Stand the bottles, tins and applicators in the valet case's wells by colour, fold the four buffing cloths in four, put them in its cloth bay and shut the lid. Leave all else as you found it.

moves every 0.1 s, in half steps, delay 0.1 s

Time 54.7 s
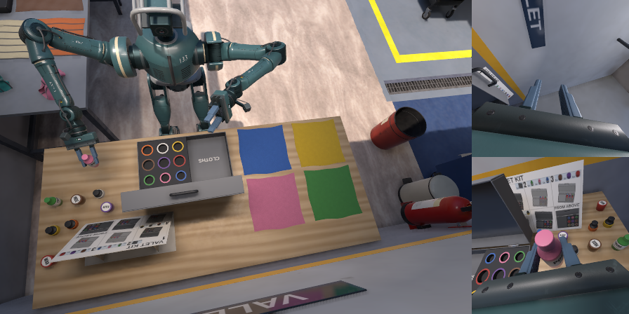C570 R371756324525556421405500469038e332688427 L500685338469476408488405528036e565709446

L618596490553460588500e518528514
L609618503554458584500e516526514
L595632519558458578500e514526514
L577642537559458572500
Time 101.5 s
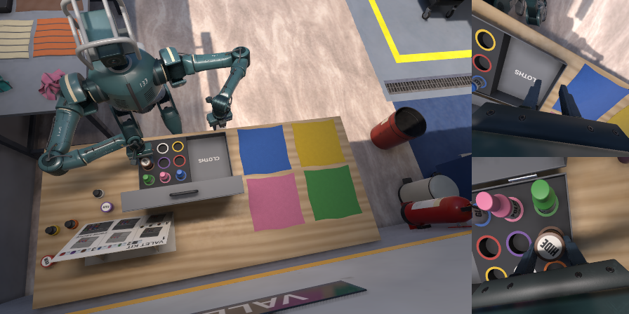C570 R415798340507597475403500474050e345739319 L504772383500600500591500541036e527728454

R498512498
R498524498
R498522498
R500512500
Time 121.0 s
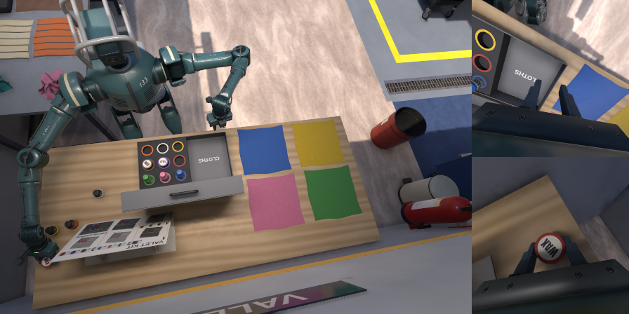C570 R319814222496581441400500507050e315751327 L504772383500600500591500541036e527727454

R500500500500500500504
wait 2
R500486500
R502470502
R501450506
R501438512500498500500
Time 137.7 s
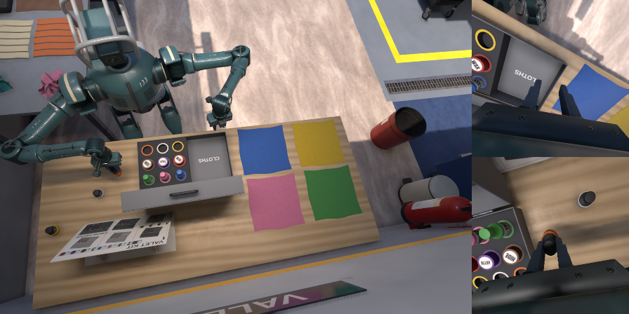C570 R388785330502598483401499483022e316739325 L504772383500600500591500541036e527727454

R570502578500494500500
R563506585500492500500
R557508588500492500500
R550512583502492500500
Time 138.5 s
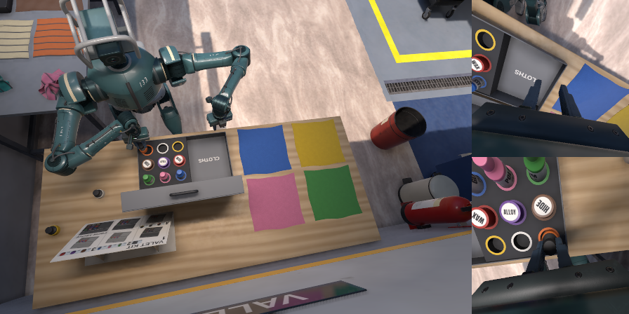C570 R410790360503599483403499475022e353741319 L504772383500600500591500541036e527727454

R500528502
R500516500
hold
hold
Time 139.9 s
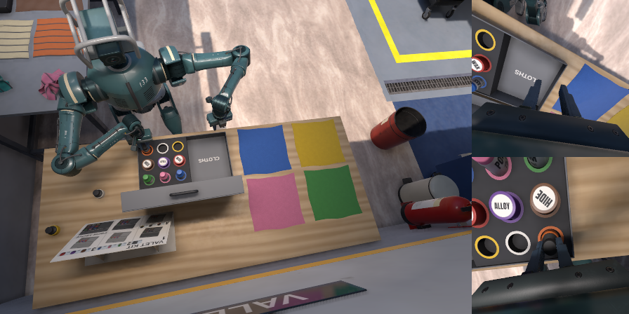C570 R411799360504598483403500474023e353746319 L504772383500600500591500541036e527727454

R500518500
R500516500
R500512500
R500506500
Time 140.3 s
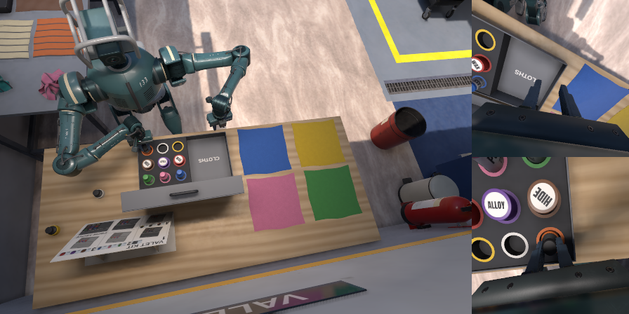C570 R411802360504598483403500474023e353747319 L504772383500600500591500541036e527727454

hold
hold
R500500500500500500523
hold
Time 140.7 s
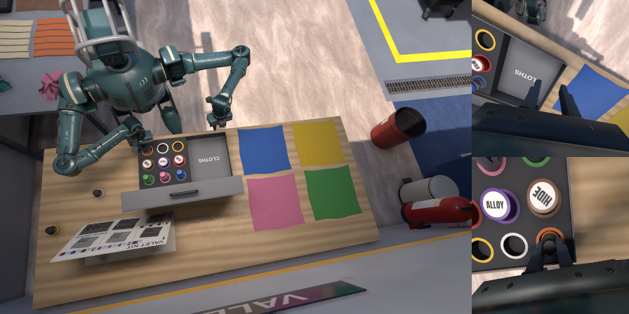C570 R411802360504598483403500474029e353748319 L504772383500600500591500541036e527727454

hold
hold
hold
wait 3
R500486500
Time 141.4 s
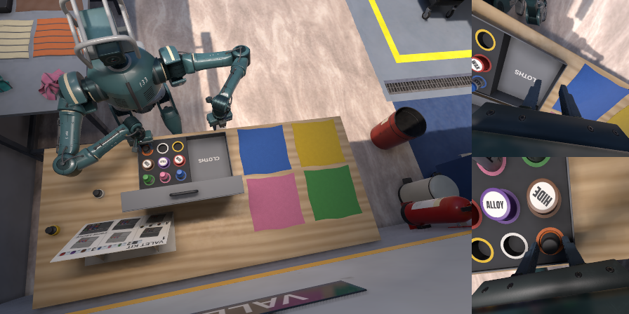C570 R411802360504598483403500474046e353748319 L504772383500600500591500541036e527727454

R498470500
R496452498
R491442493
R479444476
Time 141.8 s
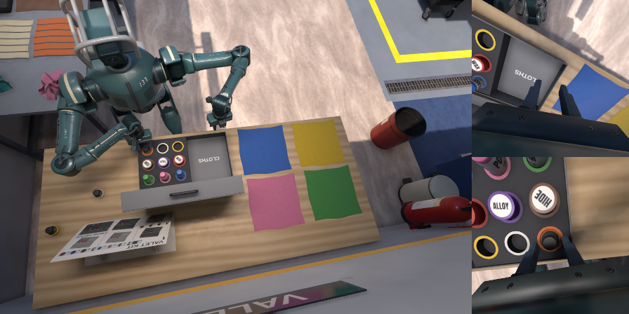C570 R410795360504598483403500474046e352742319 L504772383500600500591500541036e527727454

R465456458500502500500
R450472439500504500500
R441486427500504500500
R436494421500504500500
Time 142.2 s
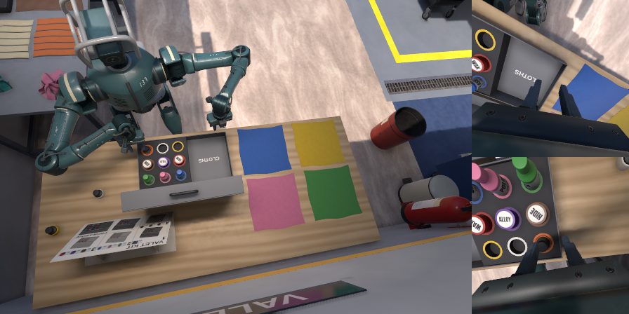C570 R402787350504598483403500476046e333739320 L504772383500600500591500541036e527727454

R436496421500504502500
R434498421500504502500
R432500423500504500500
R431504426500506500500
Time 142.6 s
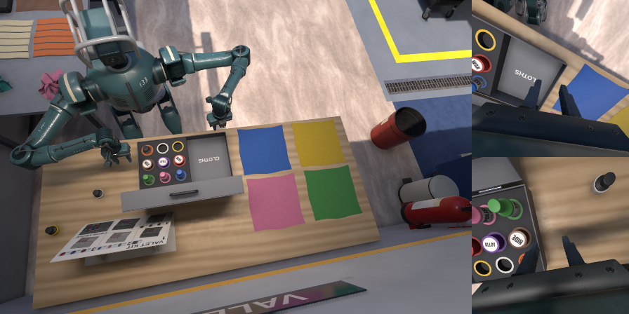C570 R388786333503599484402500478046e311739327 L504772383500600500591500541036e527727454

R431510428500506500500
R429514428498506500500
R425516430498506500500
R425518432500508502500
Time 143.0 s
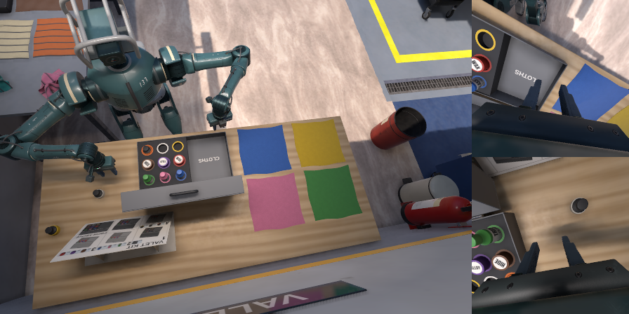C570 R374789318503599483402500483046e296740338 L504772383500600500591500541036e527727454

R430522436500508502500
R439528445
R453534459500504500500
R471534475
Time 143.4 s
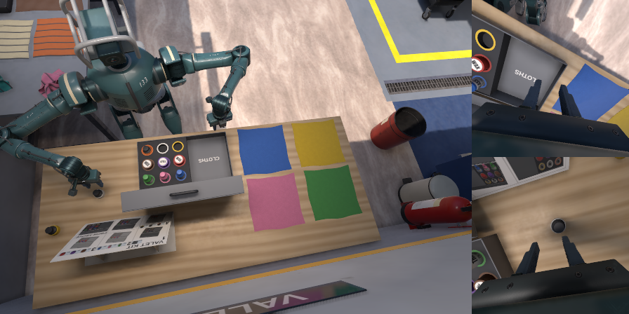C570 R360794306502599484401500487046e289741344 L504772383500600500591500541036e527727454

R487526490
R498514498
hold
hold
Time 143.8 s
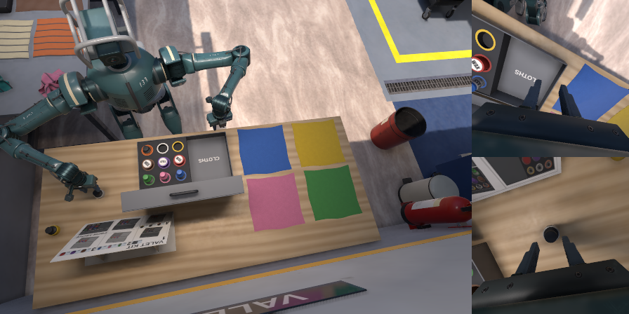C570 R357798304502599484401500488046e289742345 L504772383500600500591500541036e527727454

R500500500
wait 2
R500510498
R500520498498500500500
R500532498
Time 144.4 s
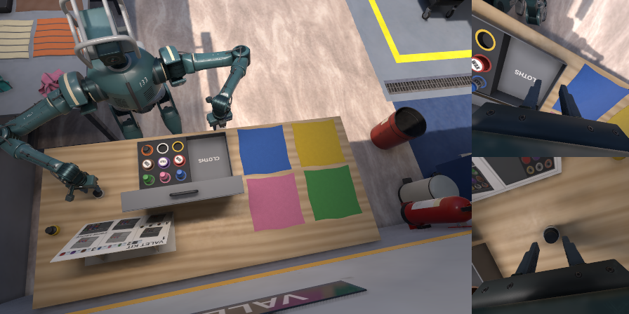C570 R357800303502599483401500488046e289742345 L504772383500600500591500541036e527727454

R500540498
R500544498
R500542498e503502496
R500534498
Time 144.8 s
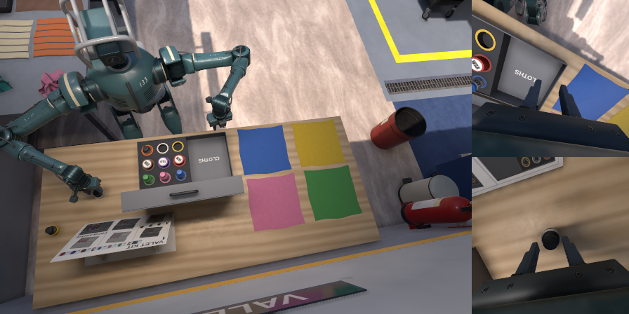C570 R357809303502599483401500488046e289744345 L504772383500600500591500541036e527727454

R502520496
R500512500
hold
hold
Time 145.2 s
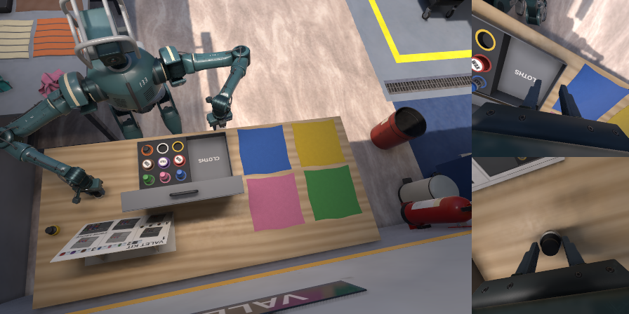C570 R357812303502599483401500488046e290744344 L504772383500600500591500541036e527727454

R500498500500500500497
R500498500500500500496
hold
R500500500500500500497
hold
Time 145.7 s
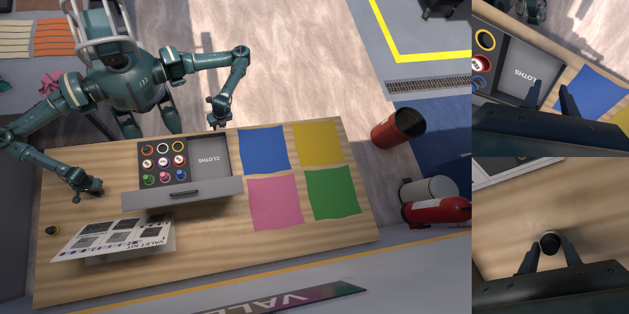C570 R357812303502599483401500488039e290744344 L504772383500600500591500541036e527727454

R500500500500500500497
hold
R500500500500500500497
hold
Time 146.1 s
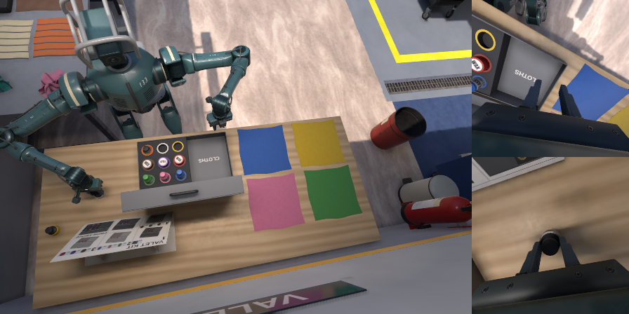C570 R357812303502599483401500488033e290744344 L504772383500600500591500541036e527727454

R500500500500500500497
hold
R500500500500500500497
hold
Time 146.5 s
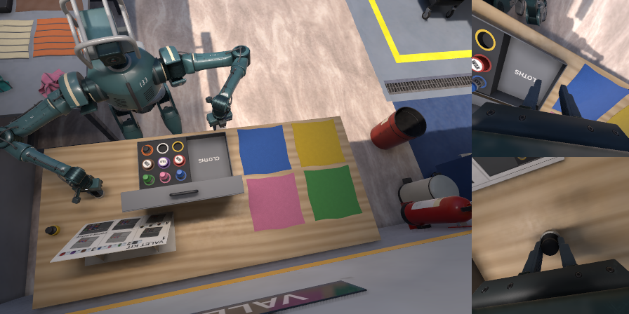C570 R357812303502599483401500488029e290744344 L504772383500600500591500541036e527727454

hold
hold
R500502500500500500497
R500502500500500500496
R500502500500500500509
R500502500500500500509
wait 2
R502488500
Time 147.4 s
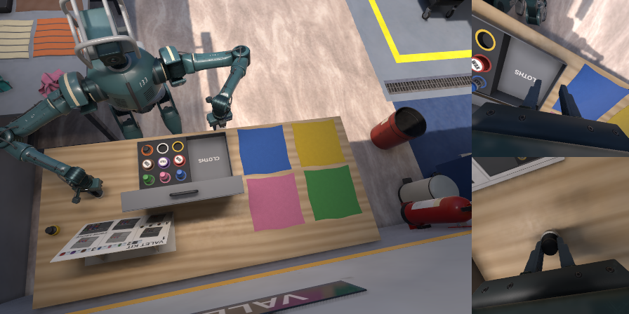C570 R357812303502599483401500488027e290744344 L504772383500600500591500541036e527727454

R502472502
R502452504
R505442509
R516440518
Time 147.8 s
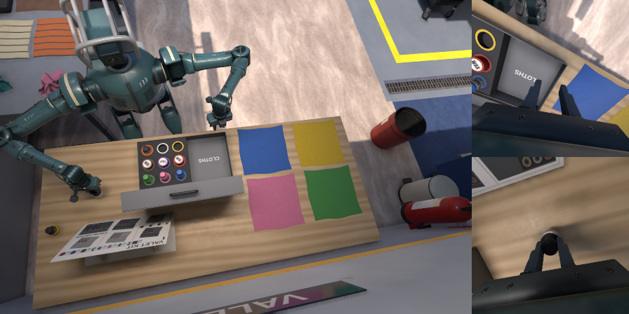C570 R358803304502599483401500488027e289742345 L504772383500600500591500541036e527727454

R528446529500498500500
R544456545
R557464560500496500500
R566470567500496500500
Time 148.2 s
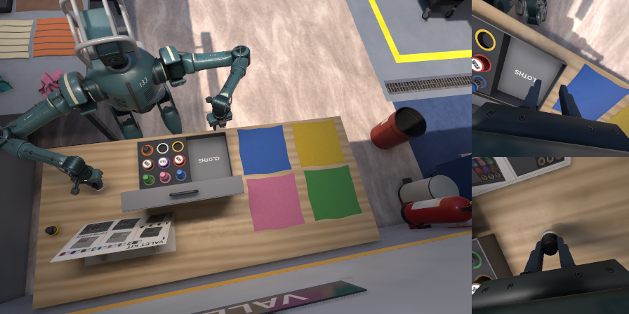C570 R366793313502598482401500486027e292741341 L504772383500600500591500541036e527727454

R569472568502496500500
R569474568502496500500e557490453
R568476566500496500500e566484450
R572482566500496500500e581490450
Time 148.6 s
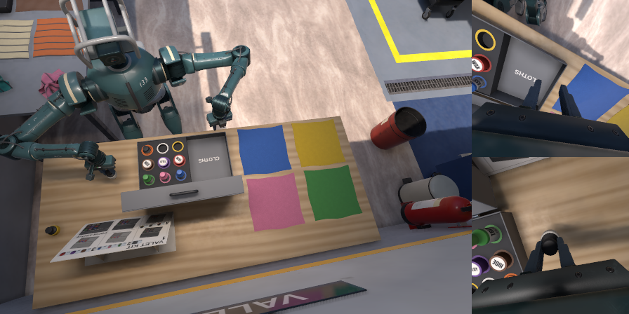C570 R380788327503598483401500483026e304739331 L504772383500600500591500541036e527727454

R576488563
R578492563502496500500
R580498561
R580500559500496498500
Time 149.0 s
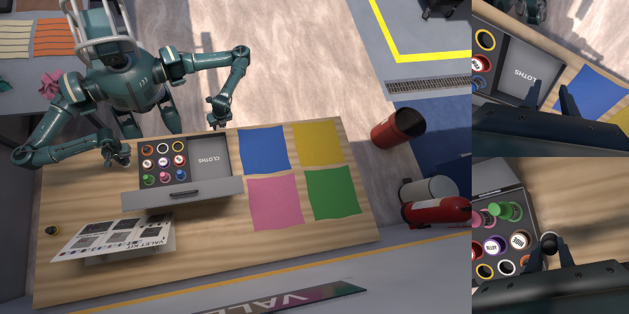C570 R397786340503598483402499481026e326739321 L504772383500600500591500541036e527727454

R580500559500496500500
R582500559500496500500
R582502559500496500500e616492496
R581504557500494498500
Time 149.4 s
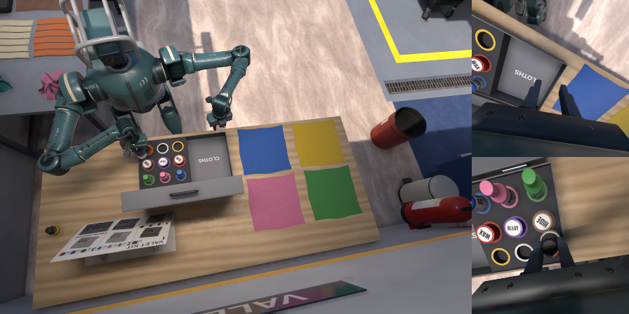C570 R414786352503598483402499478026e351738319 L504772383500600500591500541036e527727454

R581506555502494498500
R572514548
R559522537500496500500
R535532522
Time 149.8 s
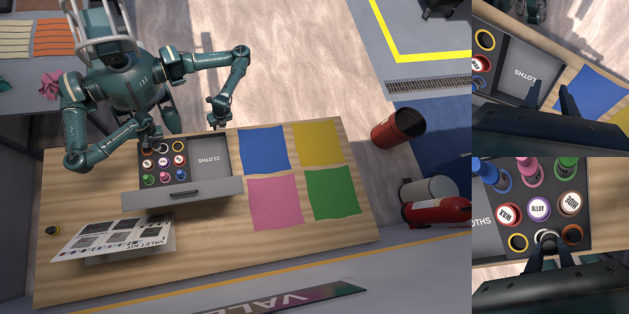C570 R429789362503599483403499475026e371739322 L504772383500600500591500541036e527726454

R515538508
R502532502
R500522500
hold
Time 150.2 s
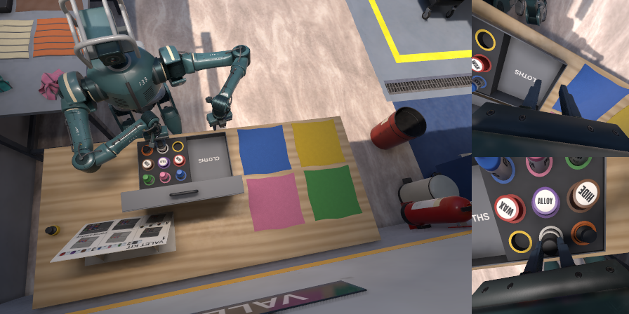C570 R431795364504598483403499474026e373743323 L504772383500600500591500540036e527726454

hold
hold
R498506500 Le500510498
R498512500
R500512500
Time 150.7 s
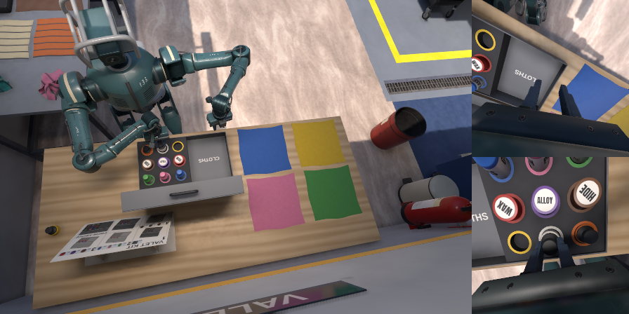C570 R430797364504598483403499474026e372745323 L504772383500600500591500541036e527728454

R500508500
R500512500
R500516500
R500518500
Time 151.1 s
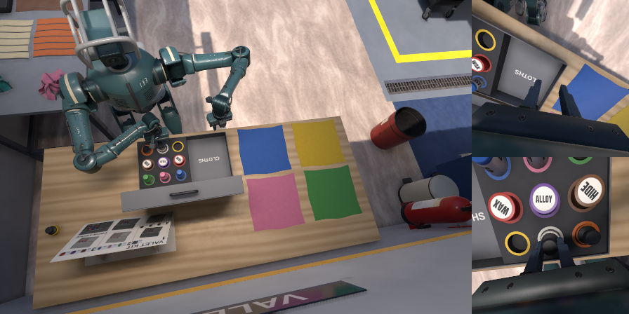C570 R431799364504598483403499474027e372746323 L504772383500600500591500541036e527728454

R500520500
R500516500
R500512500
hold
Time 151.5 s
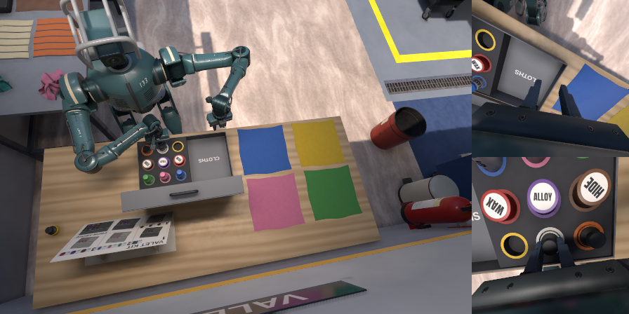C570 R430803364504598483403499474026e372748323 L504772383500600500591500541036e527728454

hold
R500500500
hold
R500500500500500500520
hold
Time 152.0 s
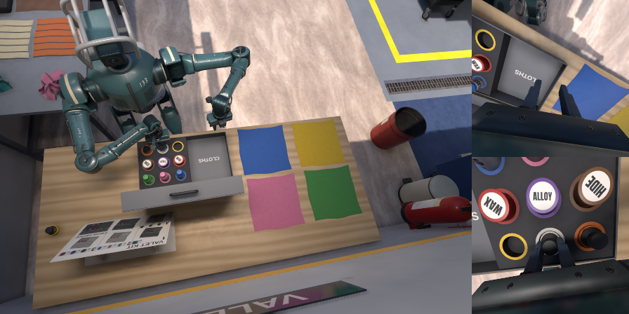C570 R431803364504598483403499474030e372748323 L504772383500600500591500541036e527728454

hold
hold
hold
hold
R500486500
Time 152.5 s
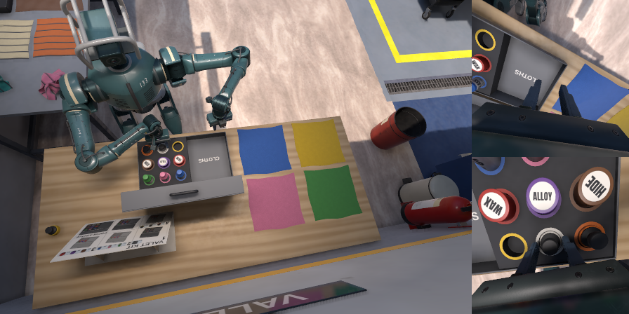C570 R431803364504598483403499474046e372748323 L504772383500600500591500541036e527728454

R498470498
R496452497
R489444493
R476446483500502500500
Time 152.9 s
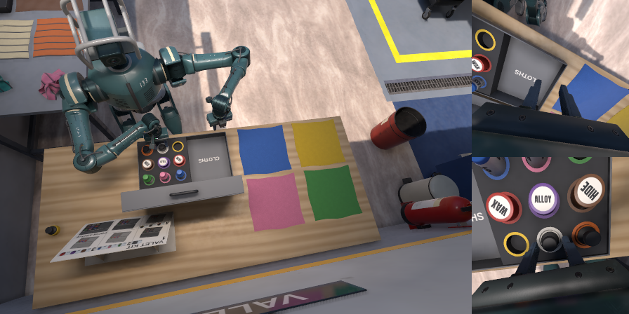C570 R430796363504598483403499474046e371743322 L504772383500600500591500541036e527728454

R460458471
R442472457500504500500
R429482444500506500500
R422488439500508500500
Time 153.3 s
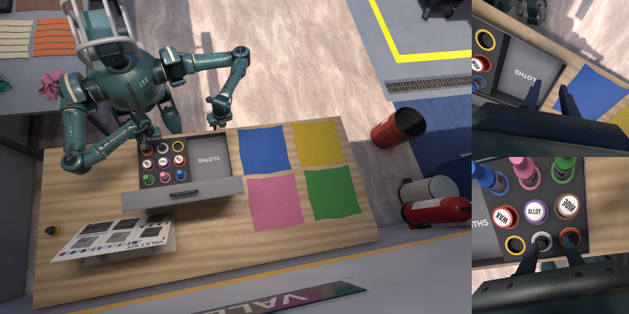C570 R420788356504598483403500476046e356740319 L504772383500600500591500541036e527728454

R420492437500508500500
R420494437500508500500
R420494437500506500500
R420494437500506500500
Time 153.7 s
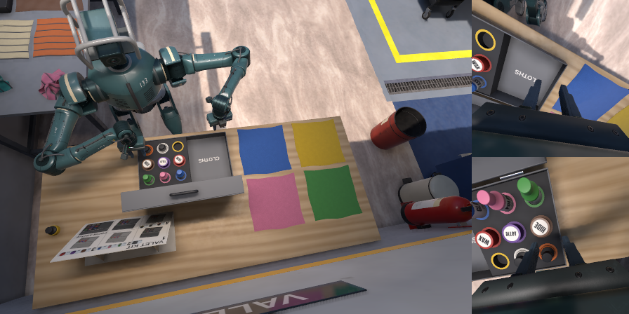C570 R403786343504598483402501482046e331740320 L504772383500600500591500541036e527728454

R420496435500508500500
R420498435500508502500
R422500435498508502500
R423500433498506500500
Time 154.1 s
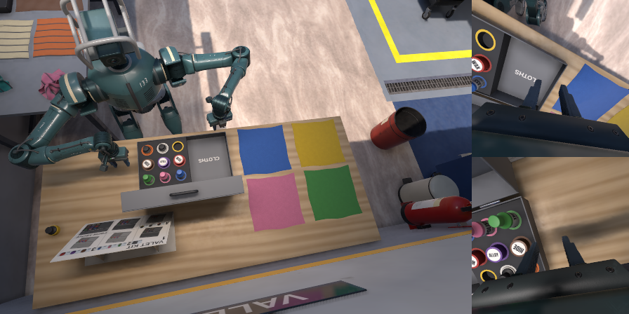C570 R387785329503599483401500487046e309741328 L504772383500600500591500541036e527728454

R423502431498506500500
R423504431498508500500
R425506432498508500500
R425504430498508500500
